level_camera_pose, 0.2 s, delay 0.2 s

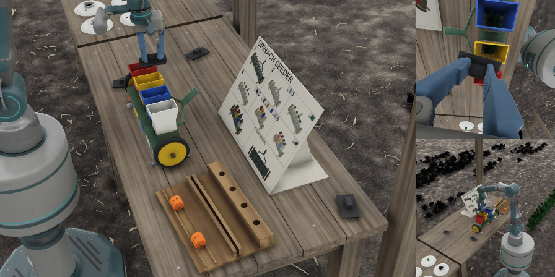R -236 955 1539, 0 100 1, -99 0 -15, 30. Base. Camera 1196, -3 64 76, 100 5 0
R441739635500600501401500485030 B500500500

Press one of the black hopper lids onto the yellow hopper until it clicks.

R437743627500600500405500468000
